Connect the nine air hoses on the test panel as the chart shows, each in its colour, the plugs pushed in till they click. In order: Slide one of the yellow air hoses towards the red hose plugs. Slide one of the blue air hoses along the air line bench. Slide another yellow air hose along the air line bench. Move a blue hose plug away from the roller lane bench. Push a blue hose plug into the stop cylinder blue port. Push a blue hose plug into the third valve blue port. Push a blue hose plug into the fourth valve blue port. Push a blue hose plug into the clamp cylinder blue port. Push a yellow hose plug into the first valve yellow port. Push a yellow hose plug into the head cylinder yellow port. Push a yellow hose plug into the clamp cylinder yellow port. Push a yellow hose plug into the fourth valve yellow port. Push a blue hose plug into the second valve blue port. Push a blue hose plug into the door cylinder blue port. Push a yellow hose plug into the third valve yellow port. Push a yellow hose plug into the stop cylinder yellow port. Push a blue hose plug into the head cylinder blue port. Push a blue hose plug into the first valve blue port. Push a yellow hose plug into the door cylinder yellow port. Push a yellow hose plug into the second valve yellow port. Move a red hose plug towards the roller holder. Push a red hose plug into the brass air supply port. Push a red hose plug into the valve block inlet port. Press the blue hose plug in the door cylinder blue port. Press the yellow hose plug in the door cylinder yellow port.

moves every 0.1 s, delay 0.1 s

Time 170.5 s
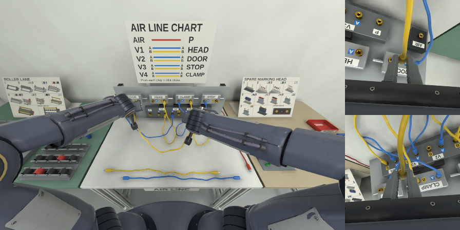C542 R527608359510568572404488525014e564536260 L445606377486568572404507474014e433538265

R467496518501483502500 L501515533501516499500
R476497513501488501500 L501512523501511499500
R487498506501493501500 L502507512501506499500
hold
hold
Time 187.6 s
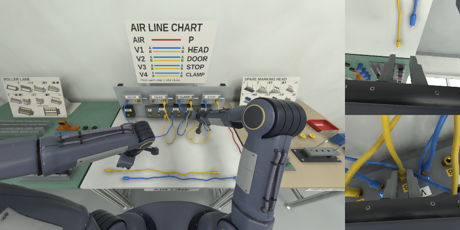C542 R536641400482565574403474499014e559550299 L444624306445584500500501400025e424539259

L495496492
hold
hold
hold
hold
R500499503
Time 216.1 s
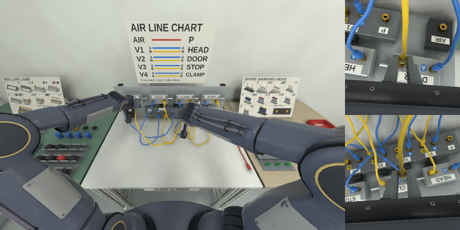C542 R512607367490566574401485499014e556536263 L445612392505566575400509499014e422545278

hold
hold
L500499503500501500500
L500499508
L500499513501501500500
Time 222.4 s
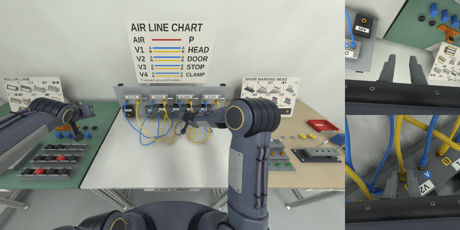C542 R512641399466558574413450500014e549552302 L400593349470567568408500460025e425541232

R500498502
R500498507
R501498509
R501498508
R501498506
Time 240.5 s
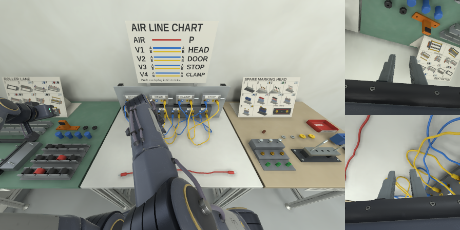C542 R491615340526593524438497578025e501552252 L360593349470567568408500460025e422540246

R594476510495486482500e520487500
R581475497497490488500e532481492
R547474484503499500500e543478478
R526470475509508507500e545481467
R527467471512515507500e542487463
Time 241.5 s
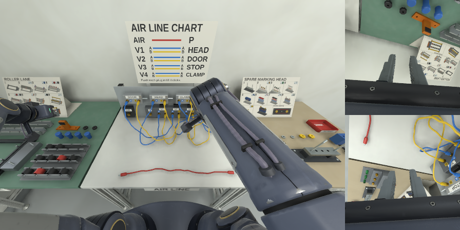C542 R544591326535588531452488587025e538538232 L360593349471567568408500460025e422540246

R535508481501517505500e543500494
R533513483499516504500e542501499
R531518485498515503500e541501504
R527522487497514502500e538502509
R523524489496512500500e534502513
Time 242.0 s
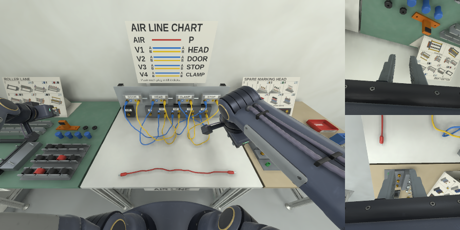C542 R561597317535591522479485597025e560538229 L360593349470567568408500460025e422540246

R520525490495511499500e530502517
R518524492495510497500e526502519
R515523493495508496500e522501520
R512521493496507495500e518501521
R511519494496506494500e514501521
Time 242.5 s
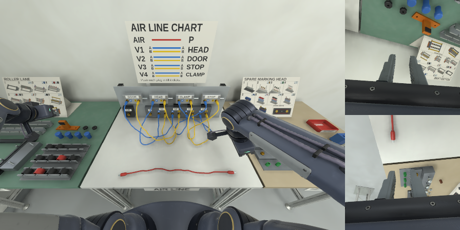C542 R570609314541591508495493600025e574539238 L360593349470567568408500460025e422540246

R510518495497505493500e511501521
R508516495497504493500e508501519
R507513496498503494500
R506511496498503494500
R505508497499503494500
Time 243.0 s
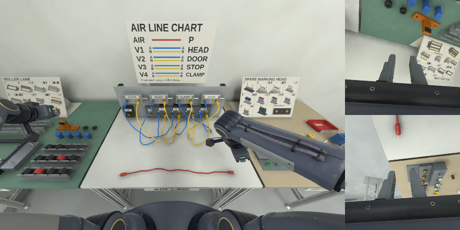C542 R575619311552585499503499600025e579540247 L360593349470567568408500460025e422540246

R504507498499502494500
R504505498499501496500
R503504498500500497500
R502502498500500498500
R501501499
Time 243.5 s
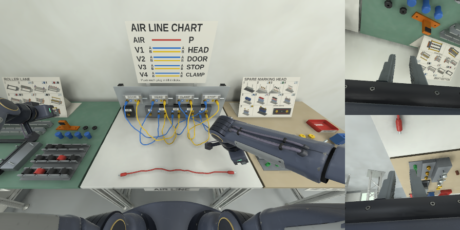C542 R576622310559581497506500600025e580540253 L360593349470567568408500460025e422540246

R501500499
hold
hold
hold
R501509499 L507503495500497500500
R501520499 L515507491500493499500
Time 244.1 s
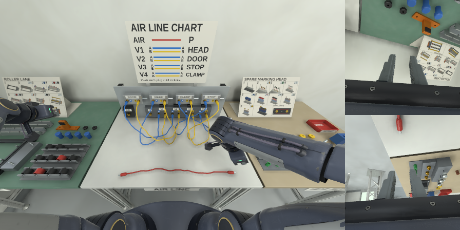C542 R577622310559581497506500600025e580540254 L360593349470567568409500460025e422540246

R501534499500501499500 L526511486499489498500
R500543499 L534515482499485498500
R500542499 L539518479499482498500
R500533499 L541519477499481497500
R500521499 L543520475498480497500
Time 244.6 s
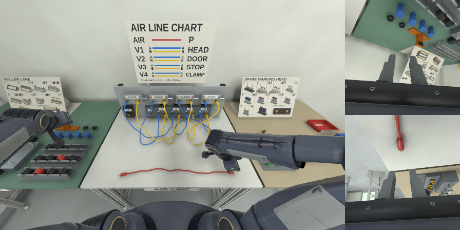C542 R577641310560580496507500600025e581542268 L376601341457569558421502439025e425540236

L541519476498480497500
L542520475499479497500
L542520475499480497500
L543520475499480497500
L543520475498480497500
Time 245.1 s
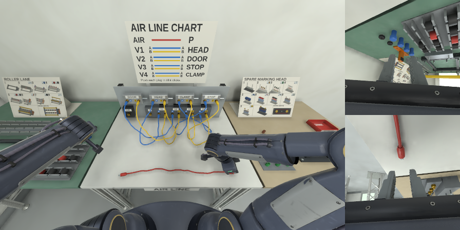C542 R577644310560580496507500600025e581543273 L398611328443572539447504415025e427540232

L543521475498480496500
L545522475498479496500
L544521476498479496500
L545521475498480496500
L544522475498480496500
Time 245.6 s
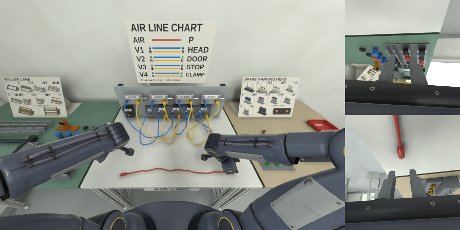C542 R577644310560580496507500600025e581543272 L420622316437576516480504402025e422540246

L542524476498480496500
L533531481498479496500
L521539486497480496500
L511539491497482497500e500514550
L505532495498487498500
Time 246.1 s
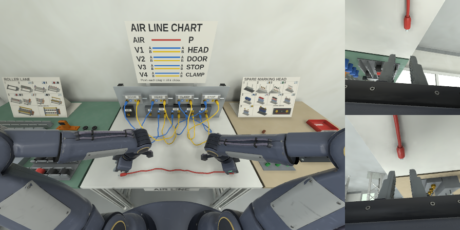C542 R576644310560580496507500600025e581543272 L436637307440579492514501401025e421543272

L502519497500492498500
L500507498500497499500
hold
hold
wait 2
R499508500500500496500 L502508500500501504500
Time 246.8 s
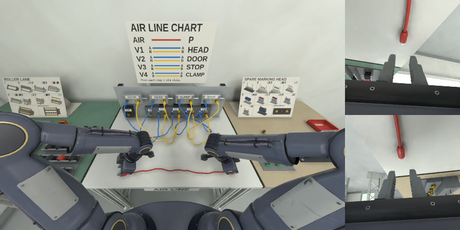C542 R577644310560580496507500600025e581543272 L437644306442580486524500403025e421546282

R498517500500500492500 L503517500499501508500
R498523500499499490500 L503524501497501510500e532510537
R499523499499499489500 L501524500497501510500e554500526
R501519498500500490500 L501518499498501509500e557497516
R501513499500500493500 L500512499499501507500e544499509
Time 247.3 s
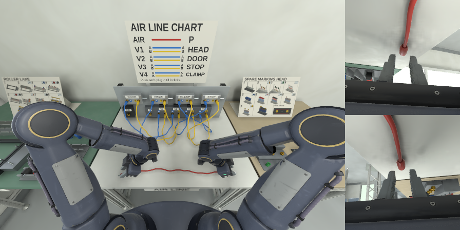C542 R576652310570572495506501600025e577549290 L438653307432572484522500403025e433550295

R500506499 L499506499e523501504
R499502499 L499502499500500501500
hold
R500500499500500500475 L500500499500500500475
hold
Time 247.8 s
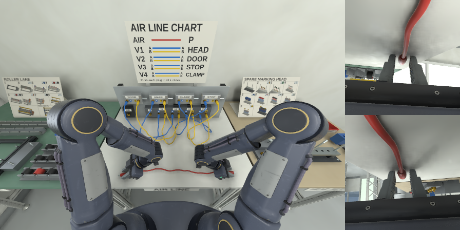C542 R576656310574567495506500600025e575553298 L437656307427567484522500402025e445549298

hold
hold
hold
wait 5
R499500499
R498500499
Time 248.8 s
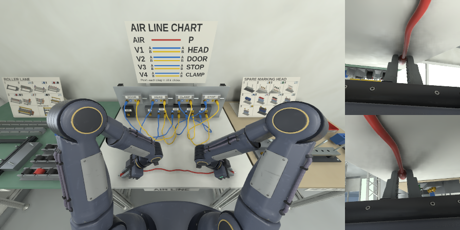C542 R576656310574567495506500600014e575553298 L437656307427567484522500402014e445550298

hold
hold
hold
R499496500501498500500 L500491500501503499500
R498490500501497500500 L501482502502506499500
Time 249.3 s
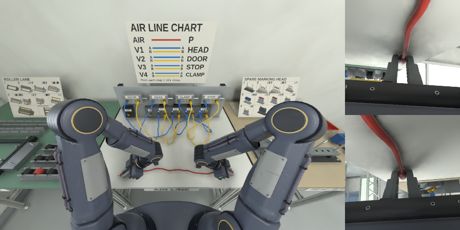C542 R576656310574567495506500600014e574553299 L437656307427567484522500402014e445549298

R497481500501494500500 L503470504502511498500
R496474501500491501500 L505463506503516498500
R493470503500489501500 L507460510503518498500
R489470506501488501500 L508463513503519498500
R485471510501487500500 L509465516503519498500
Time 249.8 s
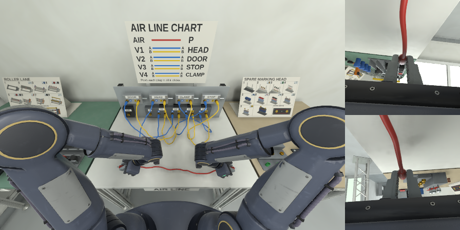C542 R573645312573568507492499600014e575546287 L440640311429570505497504400014e438541281

R482471511501487500500 L509464517504520498500
R481472512501487501500 L509465516504519497500
R480473512501486501500 L508466516504519497500
R479472512502486501500 L508469517504520497500
R479472512502486501500 L508472518504520498500
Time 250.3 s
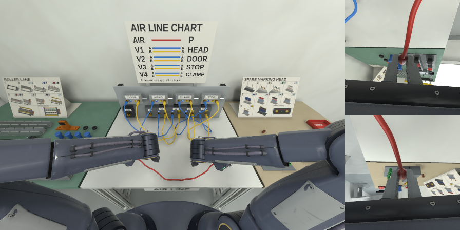C542 R564631318568569525468497595014e576541273 L445622320439572533463511408014e428539262

R479474512501486501500 L507478518504519498500
R478475513501485501500 L506481520504520497500
R478477514501486501500 L504488521503519497500
R478480515501486501500 L503492522504519497500
R477483516501486501500 L503496523504519497500
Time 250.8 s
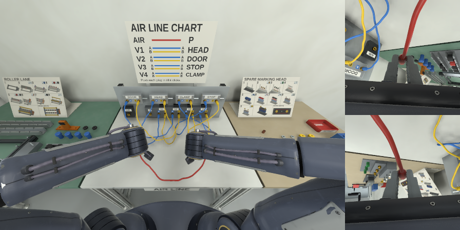C542 R552618325558569543445494583014e577540265 L448612331458572556435519427014e420540249

R476485517502486501500 L502498523504520497500
R475487519502486501500 L502500524504520497500
R475490519501486501500 L502500523504520497500
R475492520501486501500 L502500522503519497500
R473494521501486501500 L502500522503520497500
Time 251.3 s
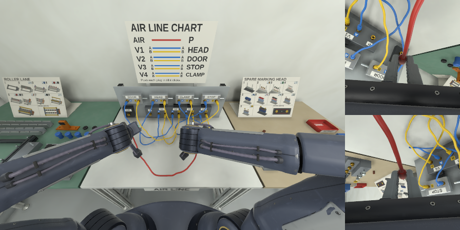C542 R540611335544569557426492567014e577540266 L449612343484569571415526455014e418542242

R473496521501486501500e498503516 L503500522503520497500
R473497522502486501500 L503501523504519497500
R473497522502486501500 L504504524504517497500
R473497521501485502500 L505507525503515498500
R473497521501485502500 L506511527502512499500
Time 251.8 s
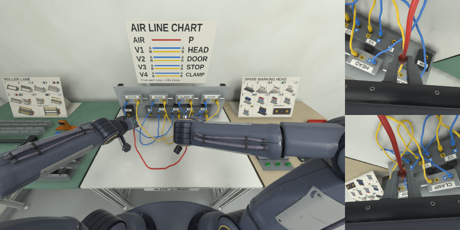C542 R526609346528568568412490546014e575541273 L450613355512565575406533486014e419541244

R474498520501486501500 L507515529502509499500
R473498521502486501500 L508521532502506499500
R473497521501486501500 L509525535502504500500
R474497520501486501500 L511528535
R472496520501486501500 L513531537
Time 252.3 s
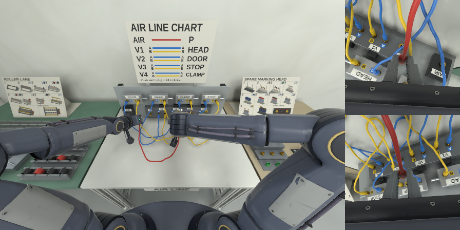C542 R512608357509568573403488523014e573543281 L454624372522563575406534499014e424540264

R473497520502486502500 L513531537
R475497518502487502500 L512530536
R481498514501490501500 L510526529
R487498509500493500500 L508521522
R494498504 L505512511
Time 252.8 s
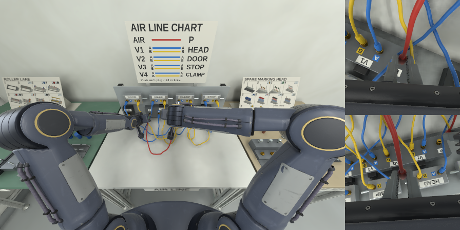C542 R499608367492566574401486502014e571546288 L459638390522562575406534499014e430547290

R498499500501499501500 L503504503
hold
hold
hold
hold
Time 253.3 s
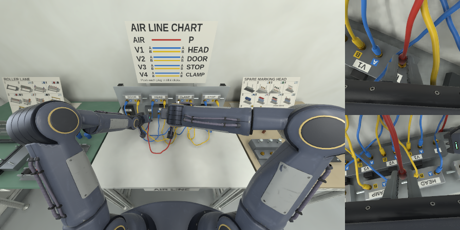C542 R498607367490566575401485499014e571546289 L460640392522562575406534499014e431549294

L500501505500501500500
L499501510
L499501514
L500499515
L501499516
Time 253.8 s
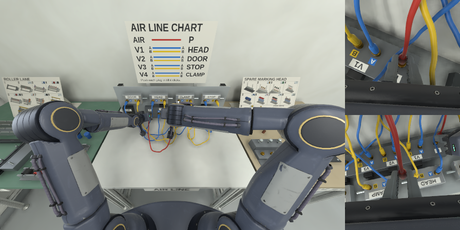C542 R498607367490566575401485500014e571546289 L460641396523562575406534500014e429551296

L501499518
L500499516
L500499512502500500500
L500499502
L500499496
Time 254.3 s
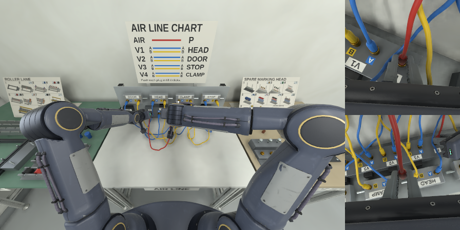C542 R498607368490566575401485500014e571546290 L460641400523563574406534500014e428554300

L501499495
L501498495
hold
hold
hold
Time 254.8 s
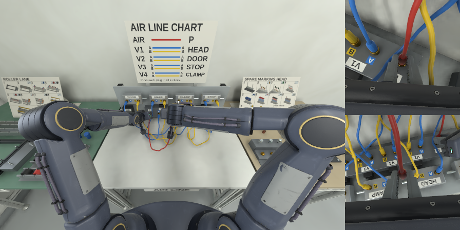C542 R498607367490566575401485500014e571546289 L460641399523562575406534500014e429553298

hold
L501498502
L501498507
L500498508
hold
L500499505
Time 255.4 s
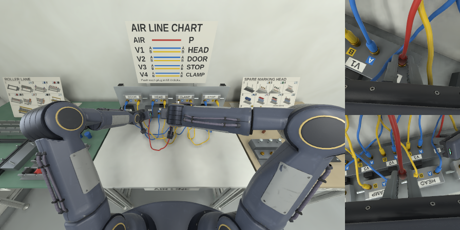C542 R498607367490565575401485500014e571546290 L460641400523563574406534500014e429554300

L500499504502500500511
L500499503
hold
hold
L501499503
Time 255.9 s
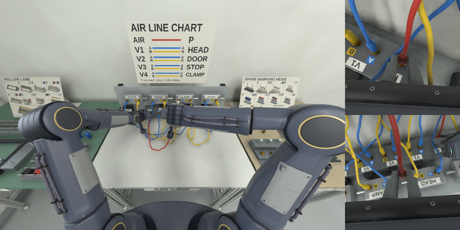C542 R498607368490566575401485500014e571546290 L460641400523562575406534501023e428554299

hold
L500497498
L498493492
L495486483
L491475471
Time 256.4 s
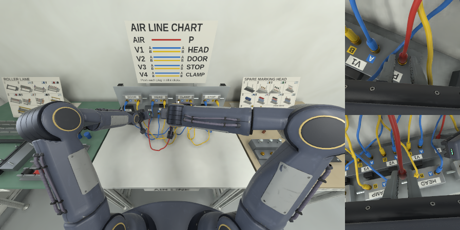C542 R498607367490566575401485500014e571546289 L459640398523562575406534501025e428553298

R499499498e501502504 L488466461
R491499496500500502500 L487461455
R481501494500500504500 L486462454499499501500
R465502491500500508500 L484462454499498502500
R453503487500500511500 L482464456499497502500
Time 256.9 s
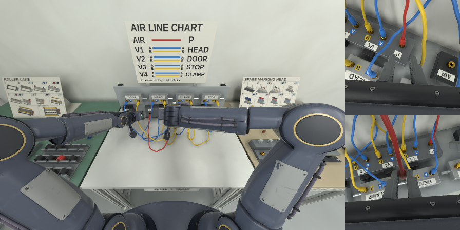C542 R493608366487565575402481500014e570547291 L453623379522562575406533500025e423543275

R445504485500499513500 L473470463499497502500
R444504484500499514500e472509520 L463477472499497503500
R445504485500500514500 L452485483499497503500
R445504486500500514500 L445490490499497503500
R447505490500499512500 L440492493499497503500
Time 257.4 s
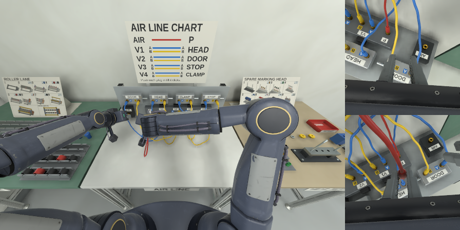C542 R465610359473561574409459500014e556550301 L435610365515564575405529494025e421540250

R451508495500499511500 L439493493499497503500
R458511502501500509500 L441493493500496503500
R462514509501500508500 L440493493500496503500
R467518517500500506500e473523519 L440492494499497504500
R472521524500500504500 L440492494499497504500
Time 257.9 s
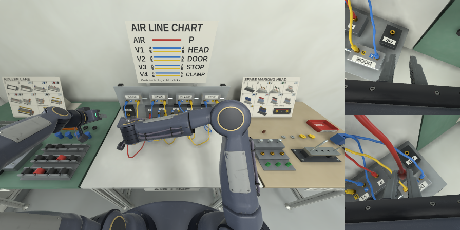C542 R442616360463556574417445500014e539557308 L403607361508565575404525488025e422540247

R477524531 L442493494499496503500
R480525534 L443493493500496503500
R481527538 L451493494500497503500
R482527537 L466495496500498502500
R482527538 L482497497
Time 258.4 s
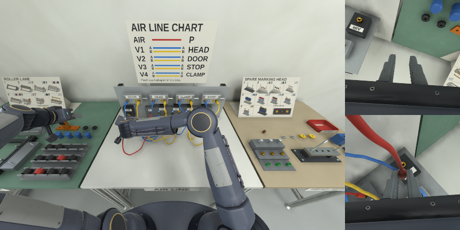C542 R429629377462555574418443500014e526571317 L376604358500567575403519483025e420540254

R483526537
R486521530
R491516521
R495508510
R499502503
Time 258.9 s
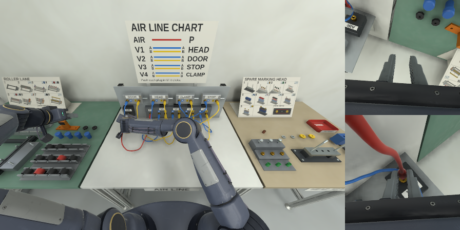C542 R422641392462555574418443500014e515587321 L372604358499566575403519482025e420541255

hold
hold
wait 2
L502498500
hold
hold
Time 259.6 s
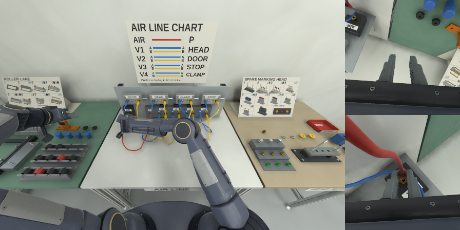C542 R422641392462555574418443500014e515588321 L373604358499566575403519482025e420541255

hold
R503496495
R507491490
R513485483e516484500
R516481477e520478498
R519479474
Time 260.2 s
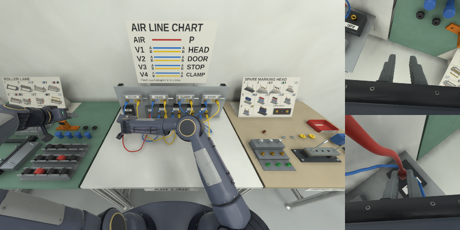C542 R424638389462555574418443500014e518584321 L373604358499566575403519482025e420541255

R520479474
R520479474
R519480475
R517483478
R513488484
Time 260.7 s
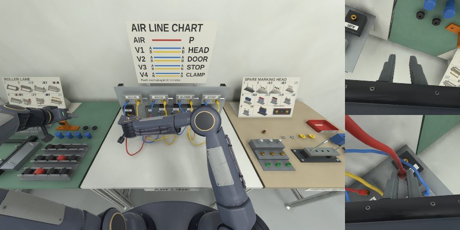C542 R434627375461555574418443499014e529570317 L373604358499566575403519482025e419541255

R508493492
hold
hold
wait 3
R502498499
hold
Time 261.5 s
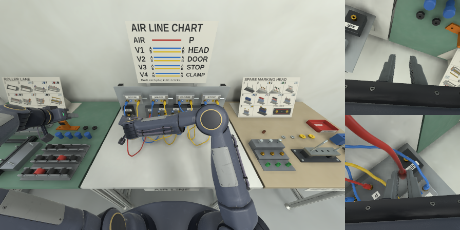C542 R437625372462555574418443500014e532567315 L373604358499566575403519482025e419541255

hold
hold
R501502503
R501507509
R501513519
R500516526
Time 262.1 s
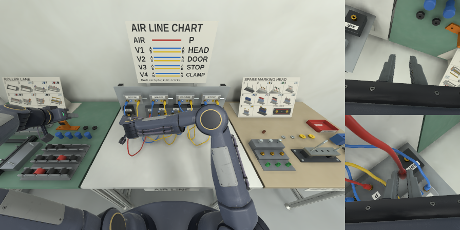C542 R437626374462555574418443500014e532568316 L373604358499566575403519482025e419541256

R498517529
R495515529
R490514525
R483513520
R476513512
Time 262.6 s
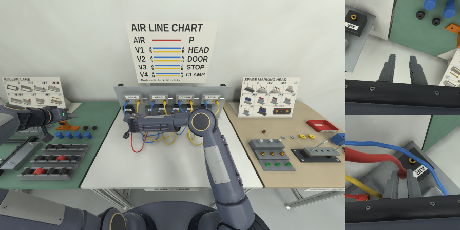C542 R434635388462555574418443500014e527577321 L373604358499566575403519482025e419541255

R474512506
R477510502
R483507501
R491503501
hold
